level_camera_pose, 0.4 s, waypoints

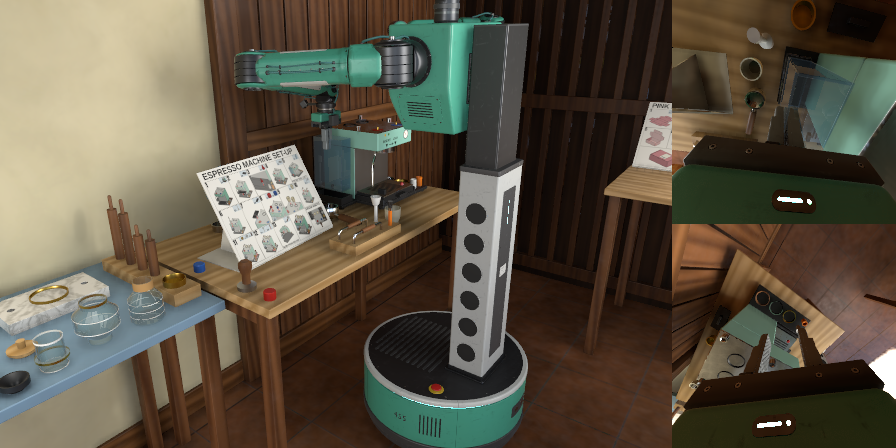R 240 224 2168, 0 100 0, 99 0 10, 40. L -42 397 1853, -1 100 1, 64 0 77, 3. Base. Camera 628, -1 35 94, 100 2 0
R560556792500600500599500510040 L490599713499600501564500577003 B500500500

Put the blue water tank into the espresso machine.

R560556792499600500599501510040 L490602714500600501564499577000 B501500500
